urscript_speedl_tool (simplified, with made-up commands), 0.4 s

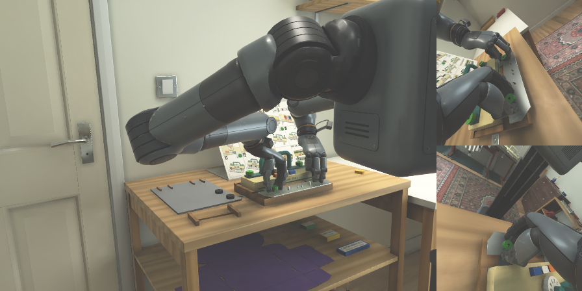R 305 307 1053, -1 100 -1, 0 -1 -100, 24, tips 16 25 123, 25 67 125, 6 64 122, -13 41 59. L 154 308 973, -1 100 0, -76 -1 -64, 24, tips 17 -27 124, 25 -67 125, 6 -67 124, -13 -40 67. Base. Camera 356, -1 18 98, 100 4 0

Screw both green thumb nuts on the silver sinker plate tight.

right: speedl(in_tool([0.001, -0.002, -0.001, -0.01, -0.01, -0.48]), a=5)
right: rq_move(249)
right: set_thumb([0.013, 0.071, -0.023])
right: set_index([-0.002, -0.040, -0.013])
right: set_middle([0.000, -0.026, -0.009])
right: set_ring([0.001, -0.002, 0.005])
left: speedl(in_tool([0.001, -0.001, -0.001, 0.00, 0.01, -0.49]), a=5)
left: rq_move(198)
left: set_thumb([-0.001, -0.007, -0.003])
left: set_index([0.000, 0.002, -0.001])
left: set_middle([0.000, 0.005, -0.002])
left: set_ring([0.000, 0.000, 0.000])
set_base([0.000, 0.000, 0.000])
